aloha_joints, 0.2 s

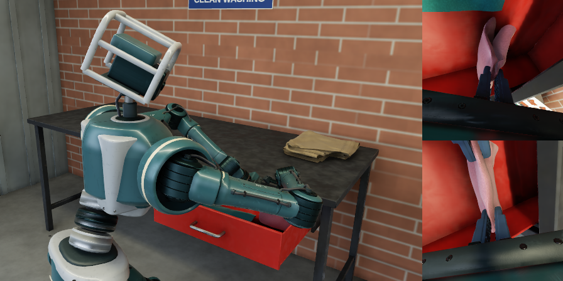R joints 71 31 -85 84 61 -56 -54, 595 -86 741, 44 26 -86, 80 31 51, 9. L joints 92 20 -120 94 -141 37 31, 562 3 744, 59 -35 -73, 81 31 50, 8. Torso joints 269. Base. Camera -364 -915 1377, 56 78 -29, 81 -58 3
[1.605, 0.356, -2.097, 1.649, -2.455, 0.653, 0.535, 0.08, 1.247, 0.534, -1.485, 1.472, 1.060, -0.976, -0.937, 0.08, 0.269, 0.000, 0.000, 0.000]

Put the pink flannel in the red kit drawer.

[1.606, 0.356, -2.095, 1.664, -2.418, 0.653, 0.529, 0.04, 1.251, 0.541, -1.488, 1.486, 1.088, -1.016, -0.941, 0.05, 0.269, 0.000, 0.000, 0.000]
